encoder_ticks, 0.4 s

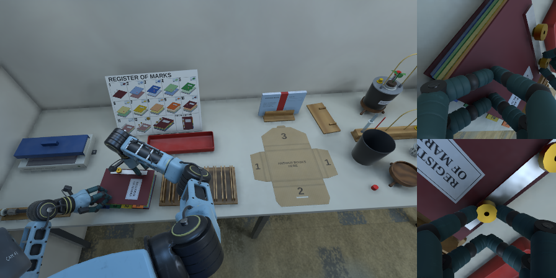R joints 46 20 -47 78 40 -101 20, 530 -160 67, 2 -8 -100, 96 28 0, 16, tips 18 -16 130, 19 16 130, -19 5 126, -19 -5 126. L joints 15 13 -27 96 -132 71 -46, 481 6 52, 21 -65 -73, 22 -69 69, 0, tips 19 11 131, 19 -1 123, -19 -2 122, -19 9 132. Torso joints 737. Base. Camera -27 -234 909, 53 -24 -81, -46 -89 -3
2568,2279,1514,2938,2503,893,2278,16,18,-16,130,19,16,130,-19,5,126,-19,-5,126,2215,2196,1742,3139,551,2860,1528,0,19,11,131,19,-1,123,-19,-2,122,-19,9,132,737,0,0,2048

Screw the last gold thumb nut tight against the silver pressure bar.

2545,2257,1560,2938,2469,858,2490,0,19,11,116,19,-21,106,-19,-21,108,-19,21,108,2213,2192,1741,3127,553,2851,1520,0,19,2,127,19,1,123,-19,0,122,-19,-4,124,737,0,0,2048
